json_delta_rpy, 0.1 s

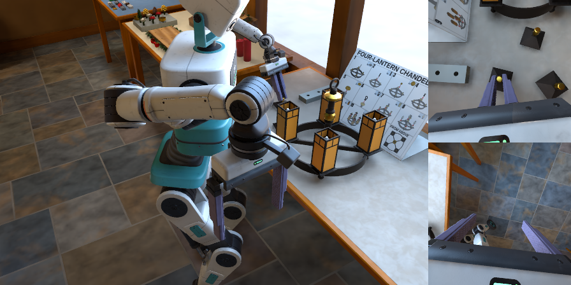R 234 -619 1145, 0 0 -100, -77 -64 0, 128. L 321 413 831, 30 -29 -91, -70 -72 0, 16. Base. Camera 264 -1138 1701, -14 80 -59, 99 13 -5

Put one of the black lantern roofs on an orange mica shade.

{"left": {"position": {"x": 1.6, "y": -1.6, "z": 10.0}, "rotation": {"roll": 0.0, "pitch": 0.1, "yaw": 0.5}, "grip": 0.00}}
